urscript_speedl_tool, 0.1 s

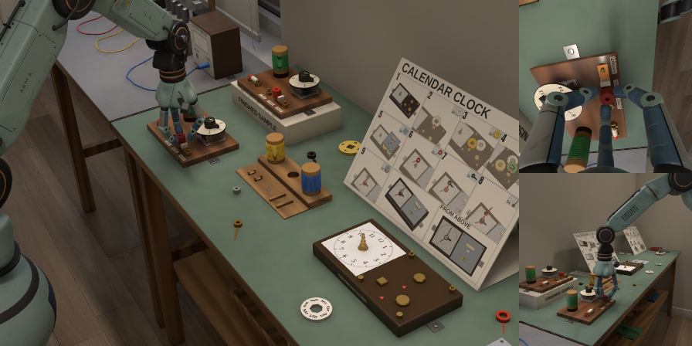R -242 924 1559, 0 100 0, -98 0 19, 27, tips 0 -21 146, 19 11 147, -19 11 147. Camera 979, -3 56 83, 100 6 0

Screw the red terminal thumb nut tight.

speedl(in_tool([-0.006, 0.001, 0.001, -0.02, -0.01, -2.07]), a=5)
rq_move(207)
set_thumb([0.000, 0.000, 0.000])
set_index([0.000, 0.000, 0.000])
set_middle([0.000, 0.000, 0.000])
